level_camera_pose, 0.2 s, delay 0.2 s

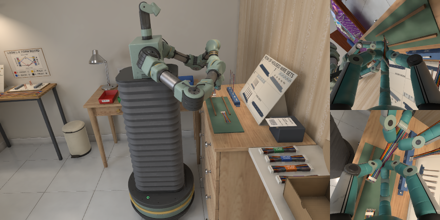R 268 518 1315, 12 71 69, 99 0 -17, 5, tips 0 -15 147, 7 4 147, -6 4 147. L 268 484 1366, -11 72 -69, 17 70 70, 9, tips 0 11 146, 11 -7 146, -12 -7 146. Base. Camera 1588, -4 45 89, 100 9 0
R567629579512571569599500483005t500500500i500500500m500500500 L567621591489572431517570570009t500500500i500500500m500500500 B500500500

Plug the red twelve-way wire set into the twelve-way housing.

R567629579512571569599500483000t500503499i497498498m504498498 L567621591489572431517570570002i498501499m507504501
